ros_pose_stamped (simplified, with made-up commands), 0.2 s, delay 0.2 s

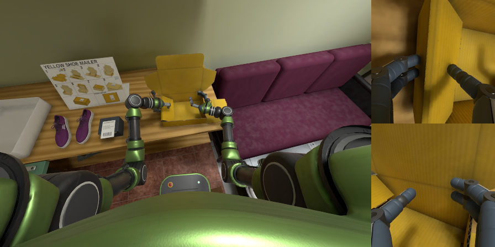R 663 -111 105, 87 50 -2, 50 -87 4, 52, tips 0 -35 145, 12 34 146, -12 35 147. L 603 103 73, 34 -26 -90, 2 -96 28, 40, tips 0 30 146, 12 -27 147, -12 -28 147. Base. Camera 119 -4 776, 45 -4 -89, -8 -100 0
right_pose: {position: {x: 0.6629, y: -0.1108, z: 0.1048}, orientation: {x: -0.686, y: -0.197, z: -0.680, w: 0.169}}
right_gripper: {position: 0.0522}
right_thumb: {thumb_x: 0.0000, thumb_y: -0.0350, thumb_z: 0.1455}
right_index: {index_x: 0.0115, index_y: 0.0340, index_z: 0.1464}
right_middle: {middle_x: -0.0115, middle_y: 0.0346, middle_z: 0.1469}
left_pose: {position: {x: 0.6027, y: 0.1028, z: 0.0727}, orientation: {x: 0.975, y: 0.035, z: 0.171, w: 0.140}}
left_gripper: {position: 0.0399}
left_thumb: {thumb_x: 0.0000, thumb_y: 0.0298, thumb_z: 0.1458}
left_index: {index_x: 0.0115, index_y: -0.0265, index_z: 0.1469}
left_middle: {middle_x: -0.0115, middle_y: -0.0278, middle_z: 0.1467}
base: {forward: 0.0000, left: 0.0000, turn_left: 0.000}

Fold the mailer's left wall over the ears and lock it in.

right_pose: {position: {x: 0.6621, y: -0.1106, z: 0.0952}, orientation: {x: -0.684, y: -0.188, z: -0.681, w: 0.183}}
right_gripper: {position: 0.0524}
right_thumb: {thumb_x: 0.0000, thumb_y: -0.0350, thumb_z: 0.1454}
right_index: {index_x: 0.0115, index_y: 0.0339, index_z: 0.1467}
right_middle: {middle_x: -0.0115, middle_y: 0.0343, middle_z: 0.1472}
left_pose: {position: {x: 0.6077, y: 0.1012, z: 0.0263}, orientation: {x: 0.981, y: 0.017, z: 0.195, w: 0.018}}
left_gripper: {position: 0.0318}
left_thumb: {thumb_x: 0.0000, thumb_y: 0.0242, thumb_z: 0.1438}
left_index: {index_x: 0.0115, index_y: -0.0221, index_z: 0.1459}
left_middle: {middle_x: -0.0115, middle_y: -0.0231, middle_z: 0.1458}
